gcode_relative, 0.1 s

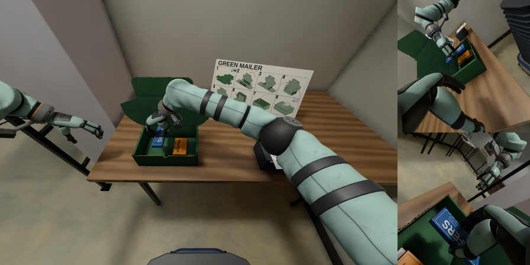R 546 154 895, 6 -1 -100, 2 100 0, 32, tips 13 15 104, 17 59 106, 3 60 105. L 511 405 910, 0 0 -100, -30 95 0, 69, tips 13 2 104, 17 -80 105, 3 -80 105. Base. Head 0 34. Camera 202 2 1278, 68 0 -74, 0 -100 0

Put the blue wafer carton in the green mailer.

T1 G91 G1 X0.4 Y2.4 Z-0.4 A0.0 B0.0 C0.0 S17.7
T2 G91 G1 X0.0 Y0.0 Z0.0 A0.0 B0.0 C0.0 S69.2
